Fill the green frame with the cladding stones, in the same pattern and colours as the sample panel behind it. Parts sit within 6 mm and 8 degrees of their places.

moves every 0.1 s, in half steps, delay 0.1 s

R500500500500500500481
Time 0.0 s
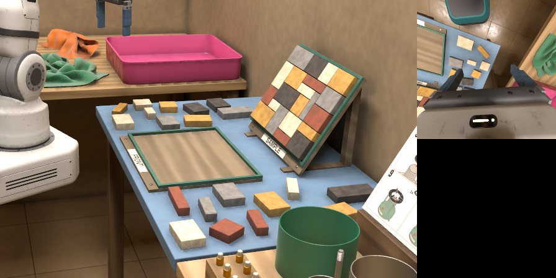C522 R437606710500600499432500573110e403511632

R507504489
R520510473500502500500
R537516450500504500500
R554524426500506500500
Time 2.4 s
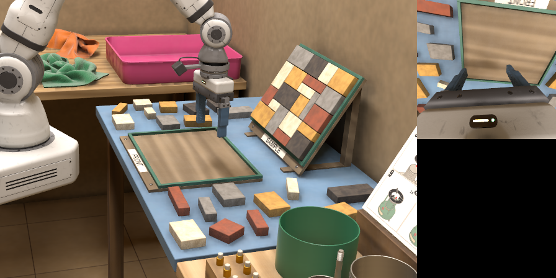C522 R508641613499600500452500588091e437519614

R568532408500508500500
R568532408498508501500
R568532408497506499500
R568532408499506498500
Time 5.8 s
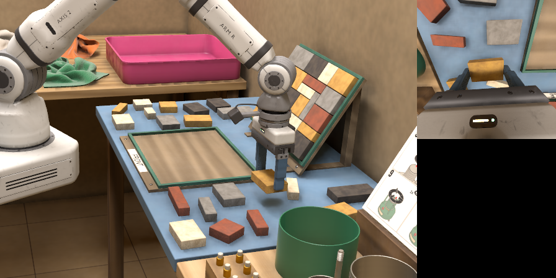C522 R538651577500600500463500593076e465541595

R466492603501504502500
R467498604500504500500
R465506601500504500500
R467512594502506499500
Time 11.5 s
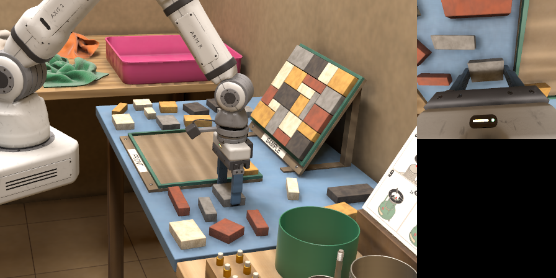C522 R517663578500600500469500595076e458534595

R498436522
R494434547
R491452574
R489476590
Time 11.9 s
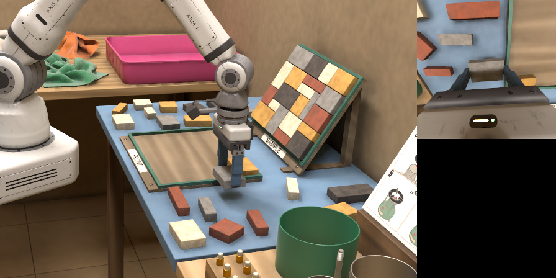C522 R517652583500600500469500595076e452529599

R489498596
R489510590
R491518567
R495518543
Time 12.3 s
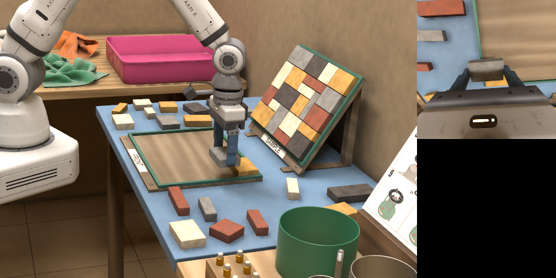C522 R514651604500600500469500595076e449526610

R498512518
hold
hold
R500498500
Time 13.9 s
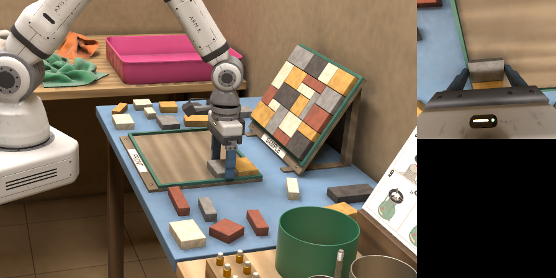C522 R514662607500600500469500595086e456531610

hold
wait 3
R498476501
R496456506500500500485
R483448534
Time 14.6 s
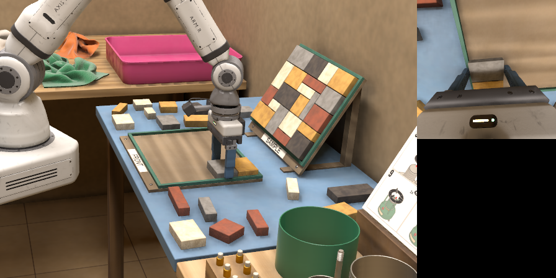C522 R514660607500600500469500595080e455530610

R469460565
R458474588
R453488597
R452498599
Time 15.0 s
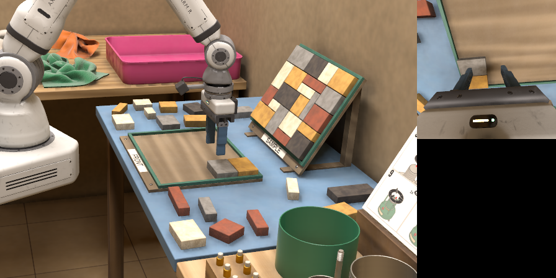C522 R508651621500600500469500595065e445523618

R451500602
R450500600503502501500
R452500599
R452500599
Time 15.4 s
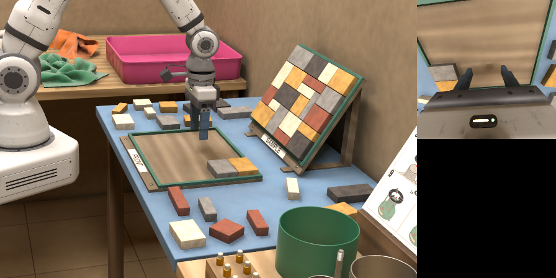C522 R497651641500600500469500595065e439521627

R451500602
R451500602
R451500602
R453500601
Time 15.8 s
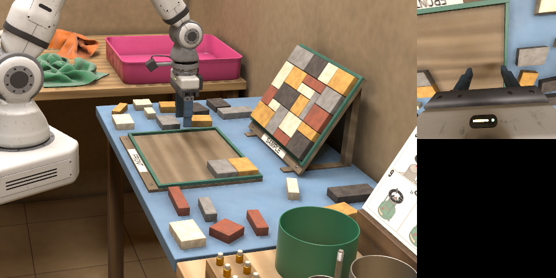C522 R488651660500600500470500595065e435520634

R453500601500502500500
R453500601
R451500602
R450500600503500501500
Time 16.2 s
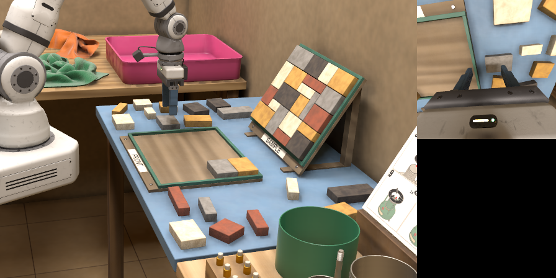C522 R478651680500600499470501596065e431521643

R453500601
R453502601
R453504601
R454510599503502501500
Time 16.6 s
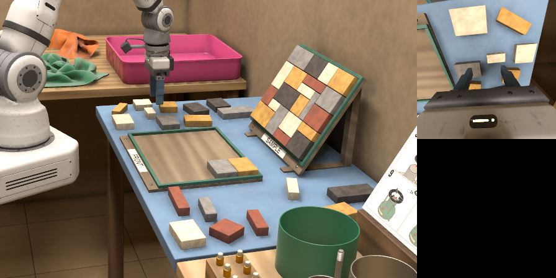C522 R466652704500600499471501596065e427525656

R456516593
R465520573
R476518550
R489512523
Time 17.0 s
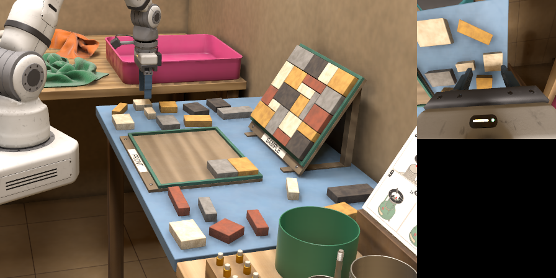C522 R459654720500600500471500596065e425529664

R496504508500500500500
R500500500
hold
R500502500
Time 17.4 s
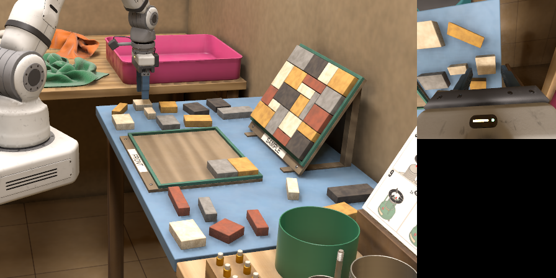C522 R457656723500600500471500596065e425530667

R500514500
R499528498
R501536497
R501534497
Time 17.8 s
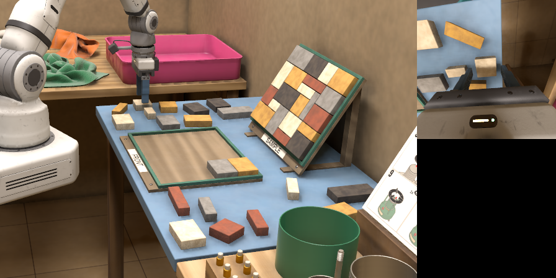C522 R457660722500600500471500596065e426531668

R500526500
R500514500
R500506500
hold
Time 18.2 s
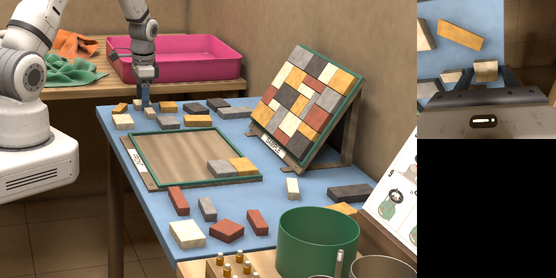C522 R457665722500600500471500596065e427534671

hold
R500500500500500500476
hold
hold
hold
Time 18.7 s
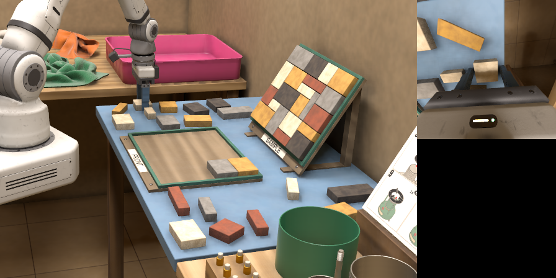C522 R457665722500600500471500596058e428534671

hold
hold
R499486498
R499466498
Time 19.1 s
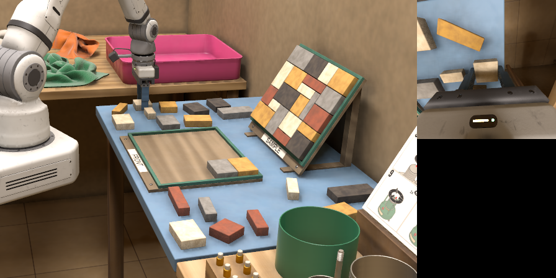C522 R457664722500600500471500596050e427534670

R508444486
R526432460
R544442434
R557464414
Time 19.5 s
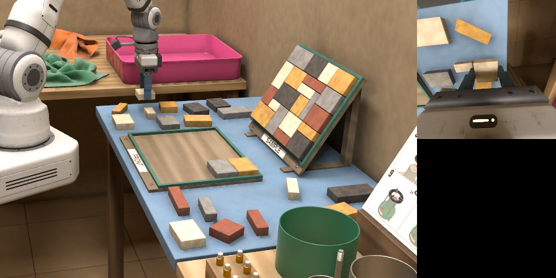C522 R462652715500600500471500596050e426527661

R563486406
R565496401499498498500
R565498401
R565500401
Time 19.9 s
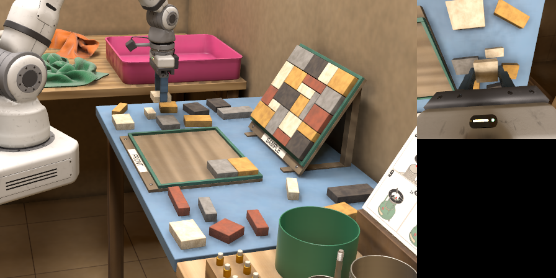C522 R474650698500600500471500596050e429524652

R566500403
R565500401498498501500
R565500401
R567500400
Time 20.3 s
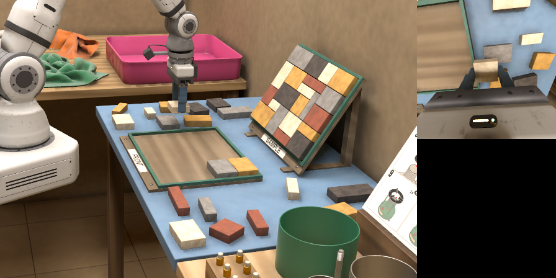C522 R487650677499600500470499595050e435523643

R567500400
R565500401
R566500403499498498500
R566500403
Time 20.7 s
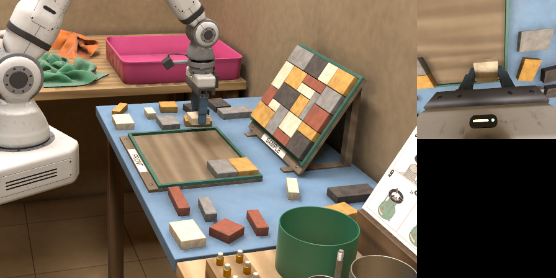C522 R501650657499600501470499595050e441523634

R567504400
R565508401
R559514412
R548520429
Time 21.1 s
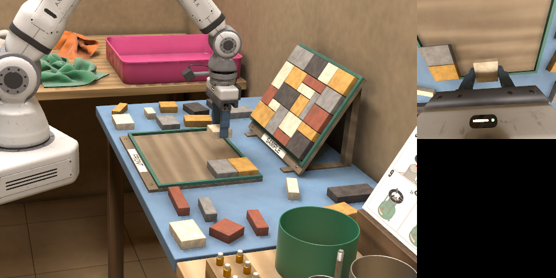C522 R515651637500600501469499595050e449526625

R532518454
R514510480498498501500
hold
hold
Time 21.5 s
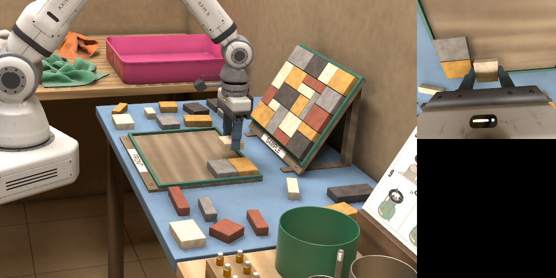C522 R520654629499600500468500595050e455530621

hold
R503512501
R503526501
R503534501
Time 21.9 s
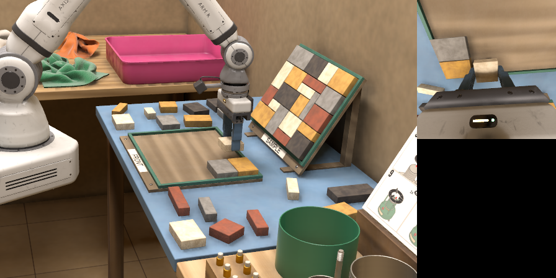C522 R520657629499600500468500595050e457531621

R500530500
R500522500
R503514501499500498500
R503508501
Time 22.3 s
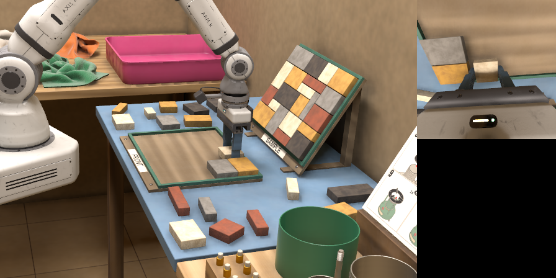C522 R520662629499600500468500595050e459533621

R500504500500500500510
R500500500500500500504
hold
R500500500
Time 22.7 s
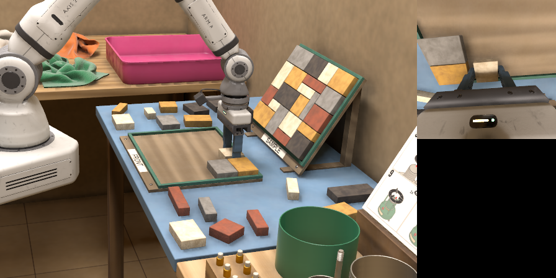C522 R521663629500600500468500595054e460534622

R500498500497500499500
R500486500485500495500
R498476501473500491500
R499480498478500493500
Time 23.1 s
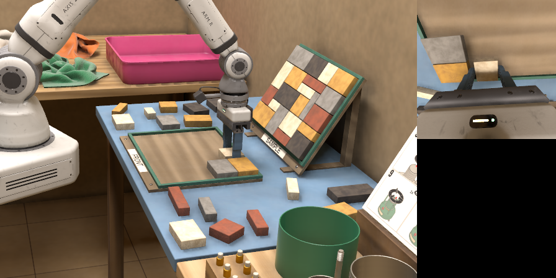C522 R521661629502600493468507595054e459533623

R502492493
R505498485
R504500483
R503500486
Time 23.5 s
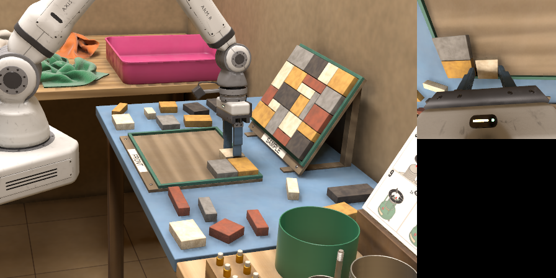C522 R521659627504599486468514594054e457532625

R503500490
hold
hold
hold
R500480500
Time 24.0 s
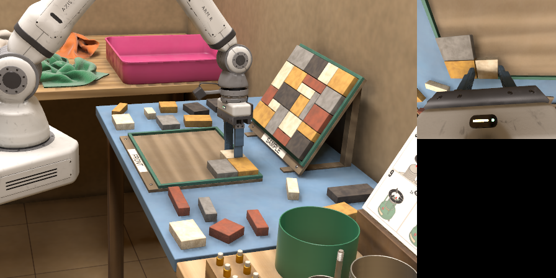C522 R522659626504599486468514594054e457532624

R498462505499500498537
R491458538502498499500
R481470574503496501500
R475484599505494502500
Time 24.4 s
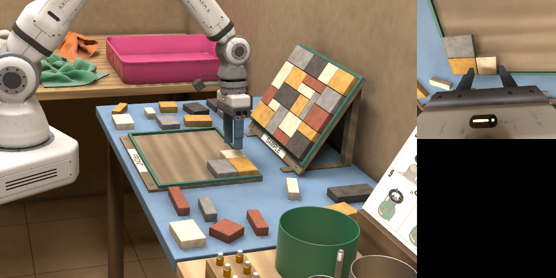C522 R521654629505599487468514594062e453529624

R472494607505494502500
R472498607505494502500
R473500609505494502500
R472500607505494502500
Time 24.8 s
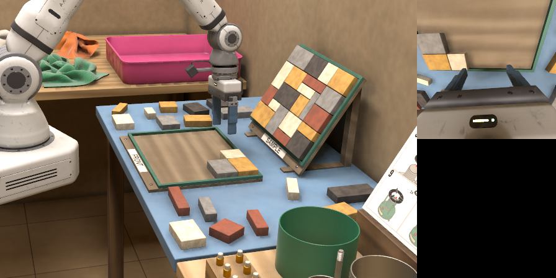C522 R515651650504599490464511593091e450528633

R472500607505494502500
R472500607505494502500
R474500606507494502500
R472500607507494502500
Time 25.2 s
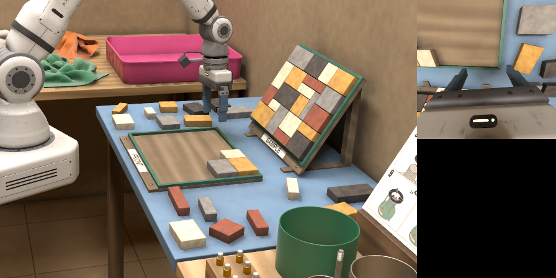C522 R509651675503600493459507591091e447530645

R472500607505494502500
R472502607505494502500
R474504606505494502500
R473508604505494502500
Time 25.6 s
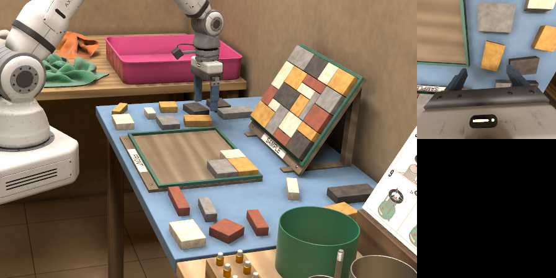C522 R503652694502600496456504590091e446533653

R475516597505494502500
R480520576505496502500
R487518550
R494510524
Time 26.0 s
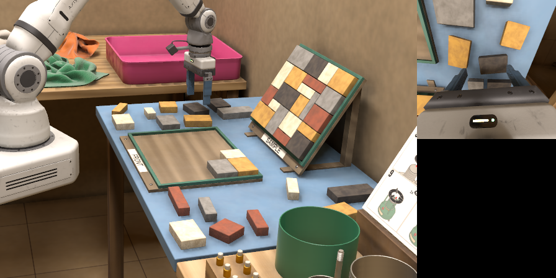C522 R498655714500600499453501588091e445539663

R498504507
hold
hold
hold
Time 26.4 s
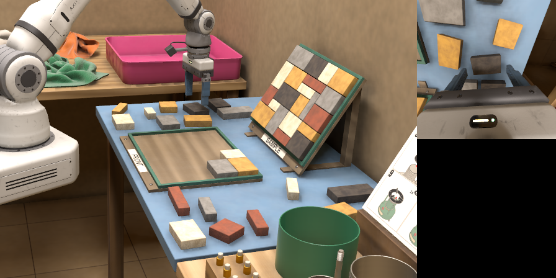C522 R497656717500600500452500588091e445540665

hold
R500514500
R500528500
R500538500
R500534500
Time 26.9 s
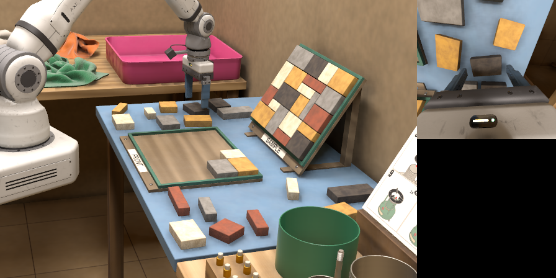C522 R497660717500600500452500588091e447542666

R499526498
R500514500
hold
R500502500
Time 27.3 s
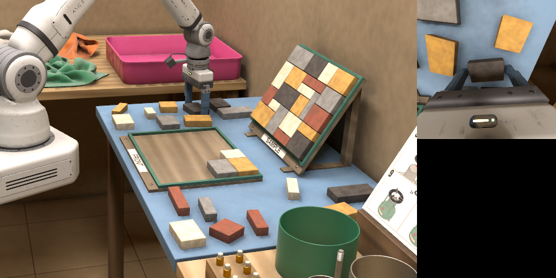C522 R497665717500600500452500588091e448544667

R500500500500500500476
hold
hold
hold
